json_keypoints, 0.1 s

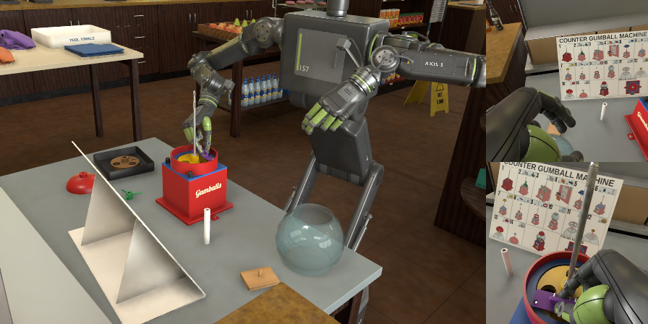R 402 -194 182, 17 47 -87, 96 -27 5, 0, tips 15 39 125, 17 55 125, 6 45 63, -10 43 56, -22 42 51. L 378 146 343, -1 -51 -86, -100 1 0, 31, tips 15 -24 124, 23 -69 125, 6 -70 125, -10 -40 66, -21 -39 59. Base. Camera 1319 616 722, -73 -53 -43, -60 80 5
{"right": {"points": [381.5, -250.0, 285.7, 392.7, -191.3, 181.2, 411.9, -196.7, 182.1], "thumb": [15.1, 38.8, 124.8], "index": [17.0, 55.2, 125.4], "middle": [6.3, 45.1, 62.8], "ring": [-9.9, 43.1, 56.4], "little": [-22.0, 42.1, 51.0]}, "left": {"points": [379.3, 207.0, 446.0, 353.1, 146.2, 342.8, 403.8, 145.9, 342.5], "thumb": [14.7, -23.8, 123.8], "index": [23.3, -69.3, 125.2], "middle": [6.4, -69.7, 124.8], "ring": [-9.6, -40.3, 66.1], "little": [-21.1, -38.8, 59.2]}, "base": [0.0, 0.0, 0.000]}

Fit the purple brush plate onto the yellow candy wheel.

{"right": {"points": [381.5, -249.1, 284.8, 392.7, -190.3, 180.3, 412.0, -195.7, 181.2], "thumb": [15.2, 46.9, 122.3], "index": [17.4, 45.7, 122.7], "middle": [6.3, 45.1, 62.7], "ring": [-10.0, 43.2, 56.5], "little": [-21.3, 41.3, 50.7]}, "left": {"points": [379.0, 207.1, 446.0, 352.8, 146.3, 342.8, 403.5, 146.0, 342.6], "thumb": [14.3, -23.9, 123.8], "index": [23.3, -69.8, 125.2], "ring": [-9.6, -40.3, 66.2], "little": [-20.9, -38.8, 59.2]}, "base": [-0.1, 0.1, 0.000]}
